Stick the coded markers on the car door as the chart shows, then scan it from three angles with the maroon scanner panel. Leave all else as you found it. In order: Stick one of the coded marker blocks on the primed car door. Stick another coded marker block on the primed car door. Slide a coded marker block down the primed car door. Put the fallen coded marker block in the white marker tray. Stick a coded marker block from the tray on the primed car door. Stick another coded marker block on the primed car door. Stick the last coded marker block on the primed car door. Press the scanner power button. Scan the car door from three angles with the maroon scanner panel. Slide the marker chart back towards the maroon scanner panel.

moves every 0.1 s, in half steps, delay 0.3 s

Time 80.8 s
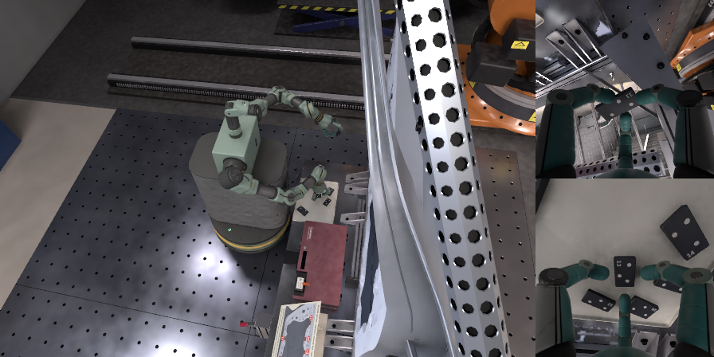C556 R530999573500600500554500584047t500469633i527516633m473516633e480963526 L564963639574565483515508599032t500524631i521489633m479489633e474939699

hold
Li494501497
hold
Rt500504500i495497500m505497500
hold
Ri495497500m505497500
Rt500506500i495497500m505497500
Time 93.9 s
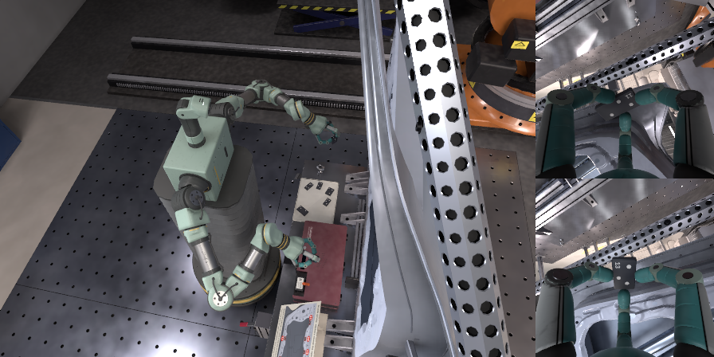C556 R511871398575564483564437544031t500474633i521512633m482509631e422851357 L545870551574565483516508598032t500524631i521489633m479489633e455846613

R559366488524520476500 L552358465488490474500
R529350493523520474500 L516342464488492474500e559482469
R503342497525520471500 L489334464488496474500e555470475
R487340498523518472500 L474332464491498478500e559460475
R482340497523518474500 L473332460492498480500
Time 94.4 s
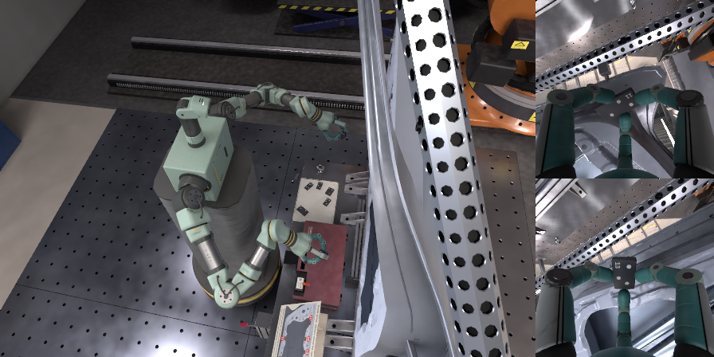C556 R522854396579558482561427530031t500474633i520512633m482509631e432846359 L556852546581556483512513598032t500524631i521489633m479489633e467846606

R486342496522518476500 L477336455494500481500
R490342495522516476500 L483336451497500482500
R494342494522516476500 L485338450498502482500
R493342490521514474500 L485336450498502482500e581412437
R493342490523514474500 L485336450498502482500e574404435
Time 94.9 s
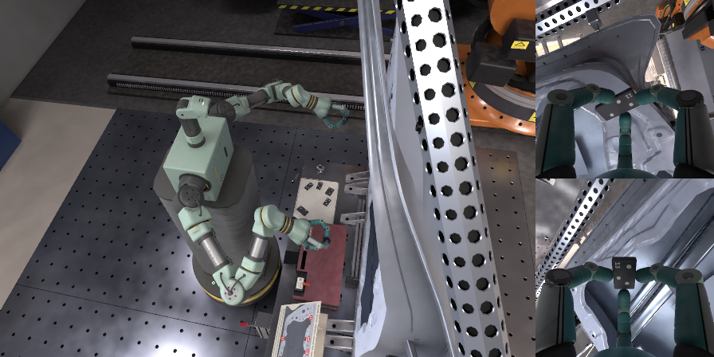C556 R520824395586547479549414512031t500474633i520512633m482509631e439835358 L553821539589543482512517598032t500524631i521489633m479489633e477838602

R492342488523512474500 L486334448499502484500e572400427
R496342487524512476500 L488336447501502483500e562392424
R498342486522512476500 L489336445503502482500
R502342485521512474500e533420525 L491338444503502482500
R502344485521510474500e535426531 L491338444505500482500
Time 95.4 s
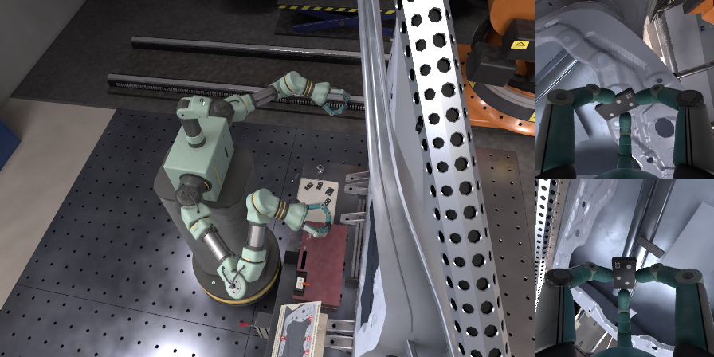C556 R520792393591535476534406493031t500474633i520512633m482509631e446816358 L551788529593531481515516598032t500524631i521489633m478489633e493818590

R503344482523508474500e537432537 L493338444505500482500
R504342480523508474500e538434541 L495336443504500480500
R508344479523508472500 L499338442504500480500
R510346478523508472500i498496498 L501342441506498479500
R519348475523508472500t500503498i497496498m501499499 L509342441506496479500
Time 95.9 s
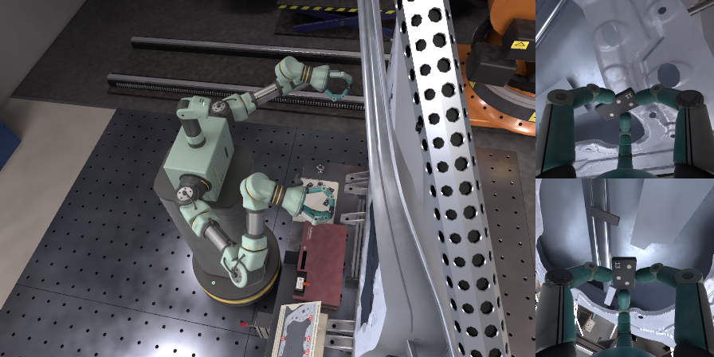C556 R521759390594523474516405475031t500474633i520512633m482509631e452799362 L550755517596521480517512598032t500524631i521489633m478489633e502795574

R527350473523508472500t500505498i496495498m503498499 L518344438506496479500
R543358470521506473500 L533352437506496479500
R558372470521506473500t500504498 L547362437508496479500
R575406470514504479500i495495497m502499499 L569398447
R586446473 L586436461503498489500
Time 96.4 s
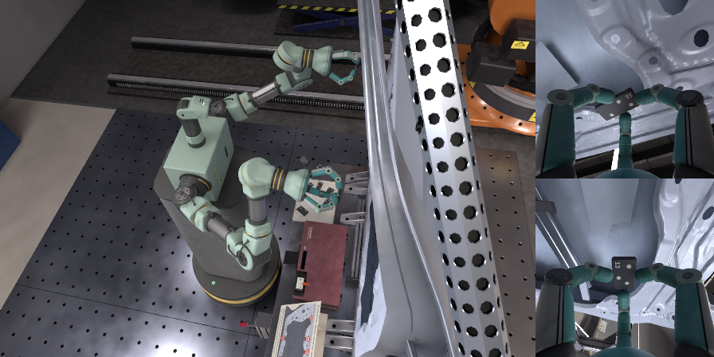C556 R525727384595510471497409458031t500474633i521512633m482509631e459784372 L552722505598509482517505598032t500524631i521489633m479489633e502774554

R570478482 L575474479
R542494493 L546492492
hold
R497496503 L499498504
hold
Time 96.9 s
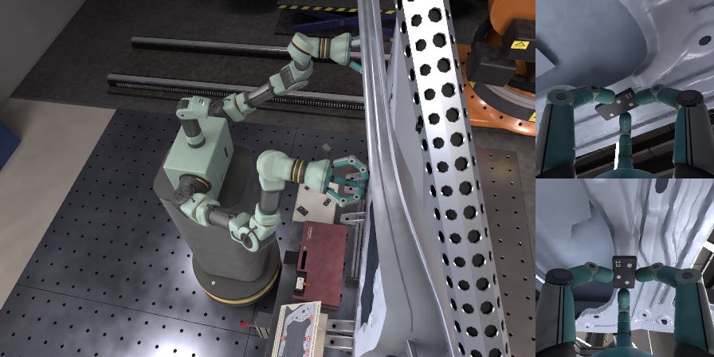C556 R540710378595502470485415449030t500475633i521512634m483509631e463773382 L565702494599501485515500599032t500524631i521489633m478489633e498761539

hold
R511498496498496501500 L512500498500498500500i494501497
R527500492495494504500 L530502495501498502500
R534500489492490500500 L539502492500500500500
R530500489491490499500 L536500493499504498500
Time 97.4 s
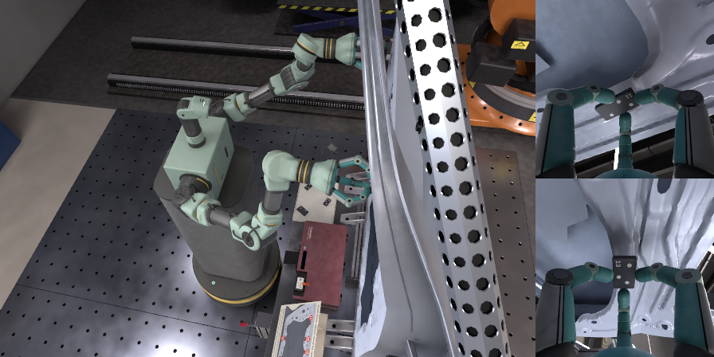C556 R541709378595500470484415450030t500475633i521512634m483509631e463774382 L567702494599499484516500599032t500524631i521489633m478489633e498761538

R517500493 L520498498499504496500
L506498500
hold
hold
R495496504
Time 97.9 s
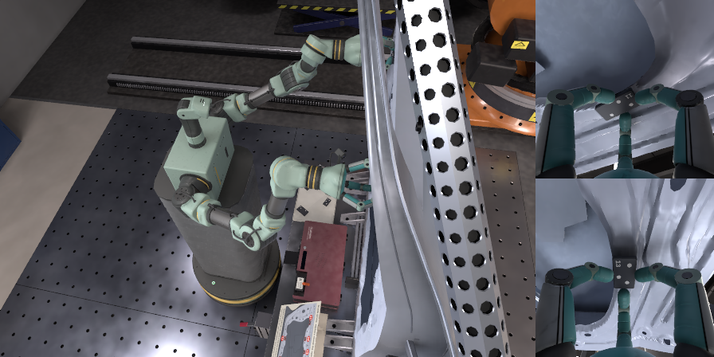C556 R548710375597500475487413453030t500475633i521512633m482509631e463774382 L575702492599499484516500599032t500524631i521489633m478489633e498761536

hold
hold
Rt500503499m501500500
R495496506i496496497m500500501 L494500502
L494500502
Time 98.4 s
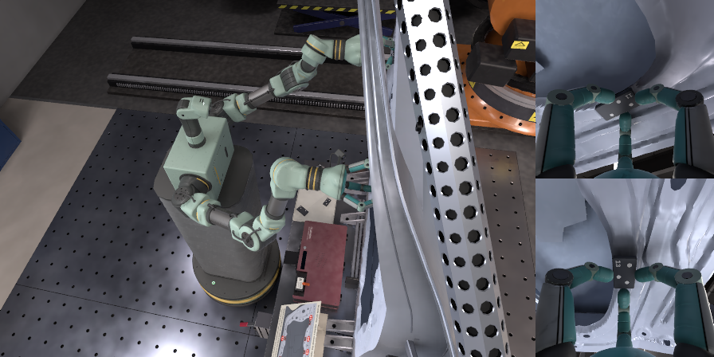C556 R548710375597499475487412453030t500474633i521512633m482509631e463774382 L575702492599498483517500599032t500524631i521489633m478489633e498761536

hold
Rm502501499
hold
hold
R499496503500504506500 L499496503500498500500
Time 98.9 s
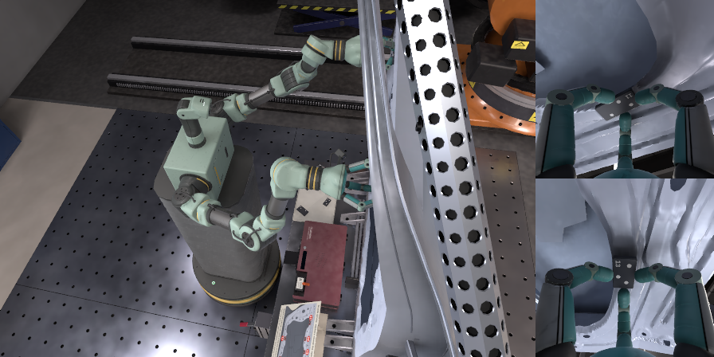C556 R548710376597499475487412453030t500474633i520512633m482509632e463774382 L575703492599498483517500599032t500524631i521489633m478489633e498762536

R501496504499508511500m500499500
R501494504497506509500 L499496503
R499494504495502504500 L499496503500502500500
R499496503496498499500
hold
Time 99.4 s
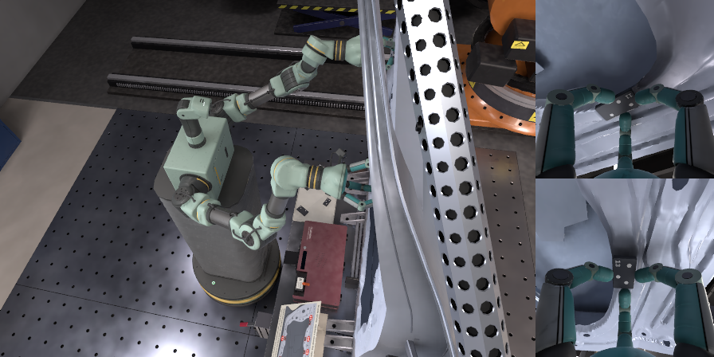C556 R548710375596502474489412454030t500474633i520512633m483510632e463772383 L575702492599499484516500599032t500524631i521489633m478489633e498761536

Rm501500499
L496498501
hold
hold
hold
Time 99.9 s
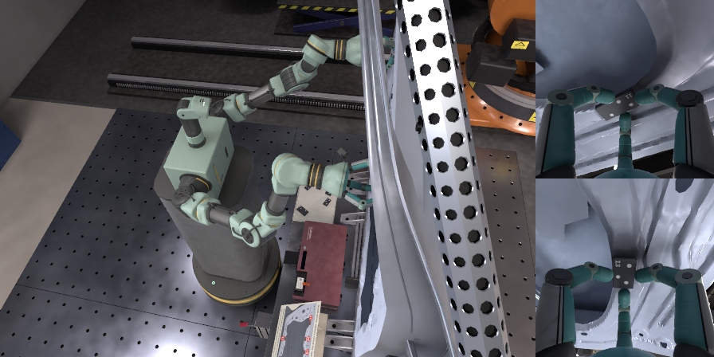C556 R548709375596502473490411456030t500474633i520512633m483509632e463771384 L575702492599499483517500599032t500524631i521489633m478489633e498761536

hold
R497498503 L495498504
hold
hold
L495498504i495501498
hold
Lt500499500m506501498
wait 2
R497498503500498500500 L498498501500498500500
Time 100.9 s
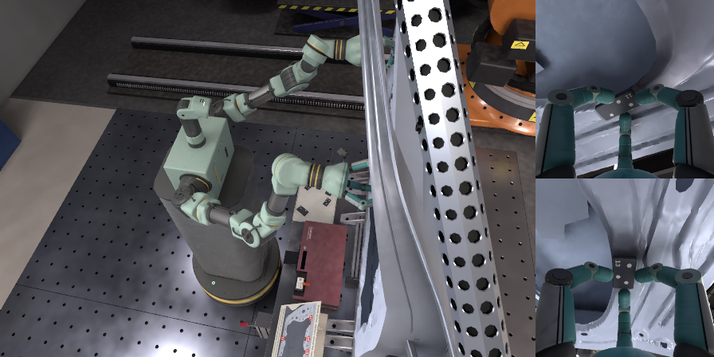C556 R548709375596502473490411456030t500474633i520512633m483509632e463771383 L575702492599499483517500599032t500524631i521489633m478489633e498761536

R499498503500496500500
R498496501500494500500 L500498500500500500500
L498498501499502498500
Rt500504498i497496498m500499500
L497498503
hold
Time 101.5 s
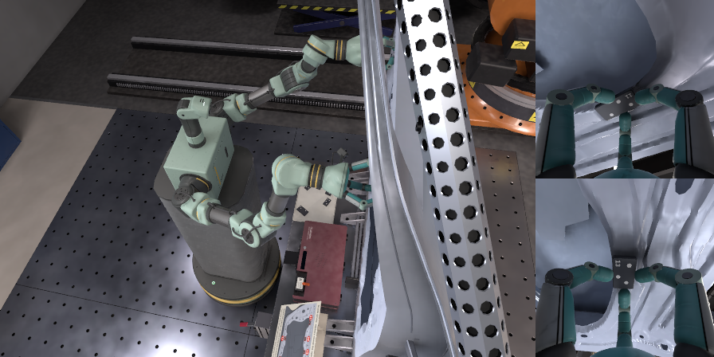C556 R549710376597503475491411455030t500474633i520512633m483509632e463771383 L576702492599499484516500599032t500524631i521489633m479488633e498761536

hold
Rm502500499
R497498503m501501500
R497498503500502500500 L494496502500498500500
R499498503499506498500 L496496501500496500500
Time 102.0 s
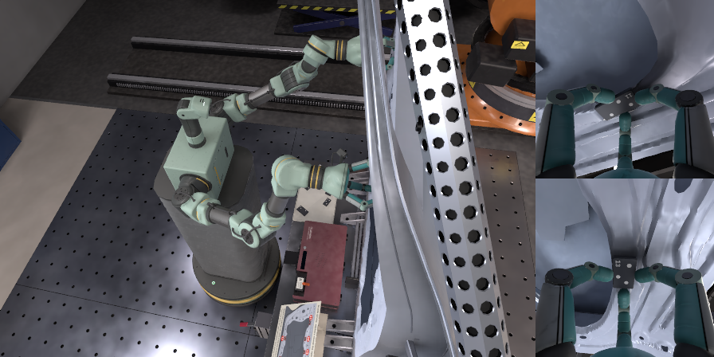C556 R549709375597502476491411455030t500474633i520512633m482509632e463771383 L576702492599498483517500599032t500524631i521489633m479488633e498761536

R499498503500504500500
R499498503500500500500 L496498501500500500500
hold
L495498504500504500500m505502497
hold
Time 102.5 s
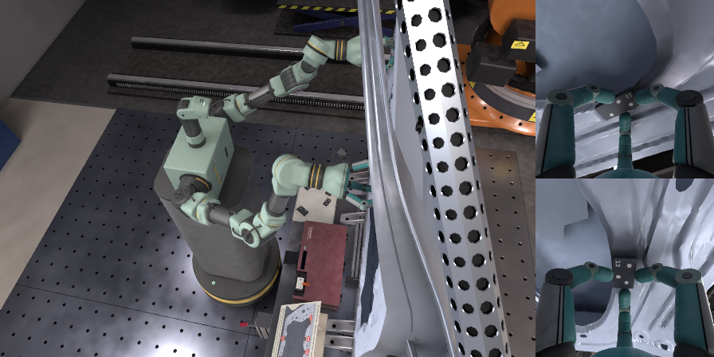C556 R549709375596502474490411456030t500474633i520512633m483510632e463771383 L576702492599498485515500599032t500524631i521489633m479488633e498761535

Li495501497
hold
hold
R497498503500502500500 L498498501502500506500i495501498
R497498503501506502500 L496498501500500508500
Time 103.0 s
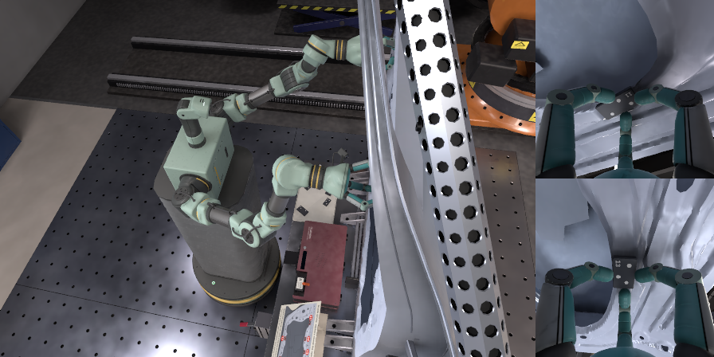C556 R549709375597502475491411455030t500474633i520512633m483510632e463771383 L576702492599498483517500599031t500523631i521489633m479490633e498761536

R497498503500504500500
R495496504499500498500 L494500502500500500500
R495496504499496496500
hold
R497498503
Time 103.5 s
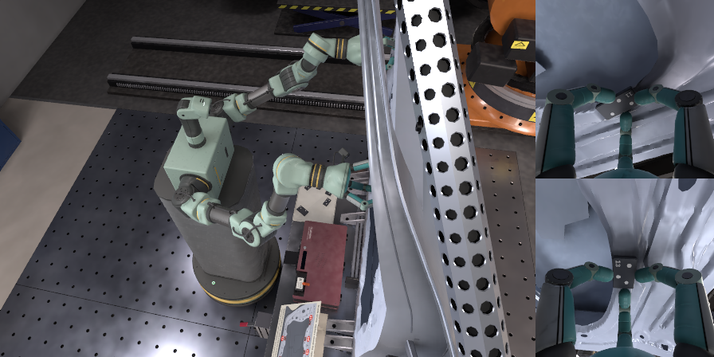C556 R549710375596503473490411455030t500474633i520512633m483510632e463771384 L576702491599502483517500599031t500523631i521490632m479490633e497759535

hold
hold
hold
hold
R501498502 L496496501498496501500
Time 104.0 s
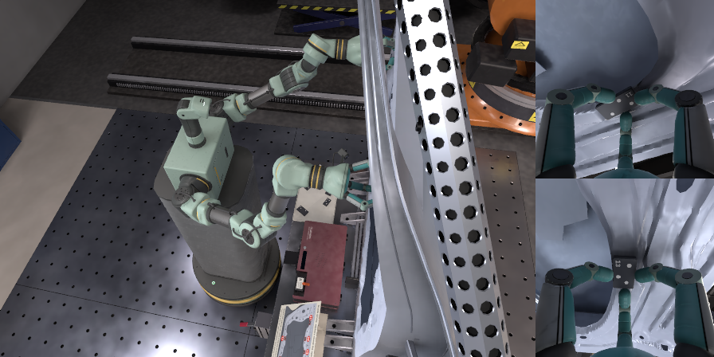C556 R549709375597501475490411456030t500474633i520512633m483510632e463772383 L576702491599501483517499599031t500523631i521490632m479490633e497760535

R503498501 L496496501499494503500
R506498500 L496496501500496500500
R506496500 L495496504499500496500
R504496501
R504498501 L497498505499502496500
L499498503500502500500
Rm501499499
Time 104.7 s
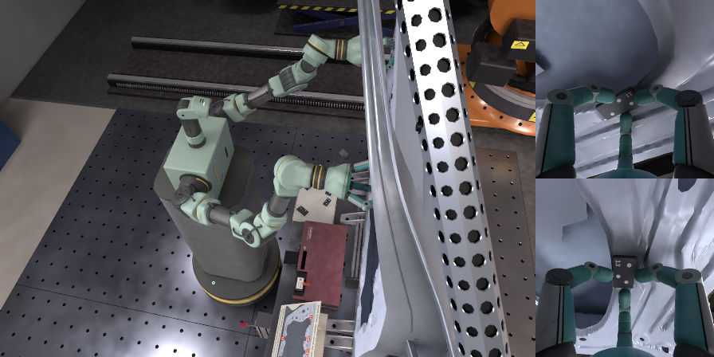C556 R550709375597501475490411455030t500474633i520512633m483510632e463771384 L576702491599501485515500599031t500523631i521490632m479490633e497760534

L498500501
Rt500505498i497495498m502499499
R499498503 L499500503
R493498504 L503498503
R491498505 L509498501
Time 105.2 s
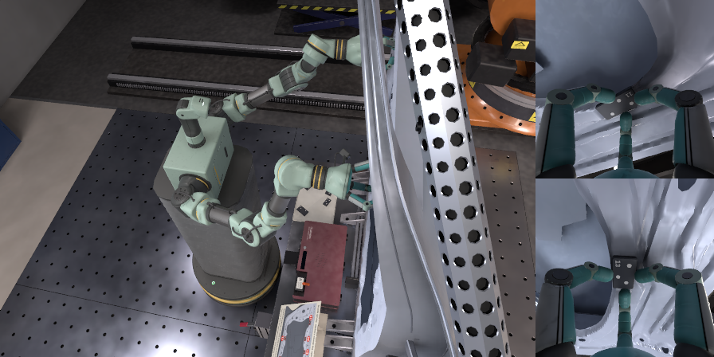C556 R550709375597501475490411456030t500474633i520512633m483510632e463771384 L575702491599500484516500599031t500523631i521490632m479490633e497760535

Rt500505497 L510498499
Rm501499499 L508498500
Ri496494497 Lt500501501
Rm501499499
hold
